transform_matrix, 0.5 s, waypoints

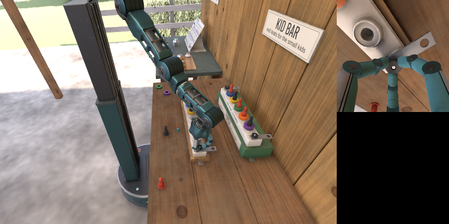R 331 -379 74, 2 -4 -100, 34 -94 4, 19, tips 0 -16 151, 16 9 152, -16 9 151. Base. Camera 155 -908 747, 5 77 -64, 99 -11 -5
matrix: 0.940 0.342 0.017 0.331 0.342 -0.939 -0.037 -0.379 0.004 0.041 -0.999 0.074; gripper: 0.019; thumb: 0.000 -0.016 0.151; index: 0.016 0.009 0.152; middle: -0.016 0.009 0.151
base: 0.000 0.000 0.000

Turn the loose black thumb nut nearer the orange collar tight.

matrix: 0.705 -0.709 -0.006 0.331 -0.709 -0.705 -0.002 -0.381 -0.003 0.006 -1.000 0.074; gripper: 0.037; thumb: 0.000 0.020 0.124; index: -0.027 -0.016 0.107; middle: 0.025 -0.014 0.110
